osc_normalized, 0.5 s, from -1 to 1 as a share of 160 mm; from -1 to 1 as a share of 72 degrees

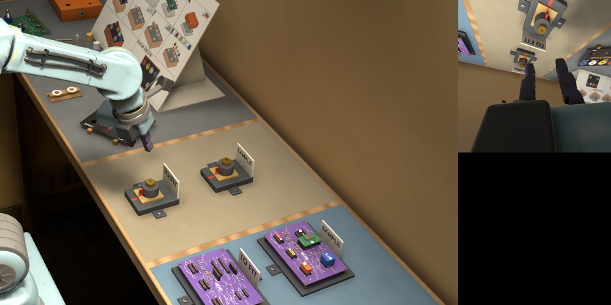R 380 53 166, 33 6 -94, -54 83 -14, 29. Camera -133 -1016 1057, 44 67 -60, 87 -49 9

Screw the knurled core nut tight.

done
